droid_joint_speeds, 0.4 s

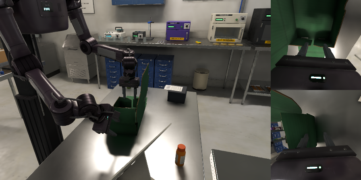R joints 7 -7 32 71 -70 -61 37, 469 -164 84, 24 55 -80, 5 -83 -56, 54. L joints 11 6 -13 76 -60 -81 -16, 444 134 82, -1 1 -100, -100 -5 1, 53. Torso joints 939. Base. Camera 718 -722 544, -24 87 -42, 96 26 -1

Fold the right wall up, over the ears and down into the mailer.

[-0.20, -0.13, -0.37, 0.24, 0.30, 0.10, 0.04, 0.51, 0.00, 0.00, 0.00, 0.00, 0.00, 0.01, 0.00, 0.52, 0.001, 0.000, 0.000, 0.000]
